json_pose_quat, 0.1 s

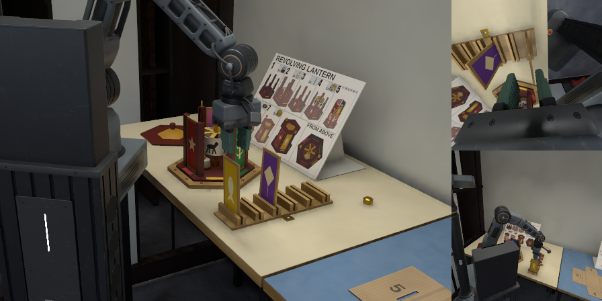R -35 -378 994, 1 0 -100, -64 77 -1, 30. Base. Camera -1200 -533 1449, 92 14 -37, 16 -99 2
{"arm": {"position": [-0.035, -0.378, 0.994], "rotation": [0.003, -0.339, 0.941, -0.003], "gripper": 0.030}, "base": [0.000, 0.000, 0.000]}

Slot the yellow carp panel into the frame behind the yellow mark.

{"arm": {"position": [-0.036, -0.378, 0.990]}}
